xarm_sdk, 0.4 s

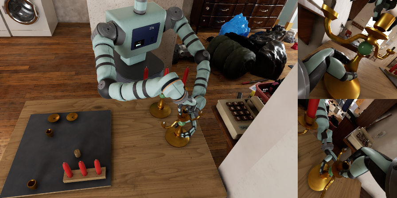R 584 -142 188, -1 0 -100, 47 88 0, 15, tips 12 20 105, 13 56 105, 5 38 58. L 585 -138 51, -14 -95 -26, -99 15 0, 32, tips 13 -15 104, 18 -58 105, 4 -60 105. Base. Camera 884 -623 790, -53 47 -71, 61 79 7
right.set_servo_cartesian([583.6, -142.0, 188.4, -179.9, -0.7, 152.2])
right.set_gripper_position(157)
right.move_thumb(11.8, 19.6, 104.9)
right.move_index(12.7, 56.4, 105.3)
right.move_middle(5.3, 37.6, 58.3)
left.set_servo_cartesian([584.8, -138.0, 50.8, 179.0, -74.8, -97.5])
left.set_gripper_position(336)
left.move_thumb(13.5, -14.5, 104.4)
left.move_index(17.6, -58.5, 105.0)
left.move_middle(4.2, -59.6, 105.4)
base.move(0.0, 0.0, 0.0)

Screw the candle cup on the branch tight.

right.set_servo_cartesian([583.2, -141.7, 188.7, -179.9, -0.7, 152.2])
right.set_gripper_position(212)
right.move_thumb(2.6, 16.9, 104.9)
right.move_index(21.4, 59.1, 105.3)
right.move_middle(5.3, 37.6, 57.5)
left.set_servo_cartesian([584.9, -137.7, 50.8, 178.8, -74.7, -97.3])
left.set_gripper_position(182)
left.move_thumb(14.5, -35.5, 100.4)
left.move_index(17.1, -46.5, 102.2)
left.move_middle(3.2, -52.6, 103.4)
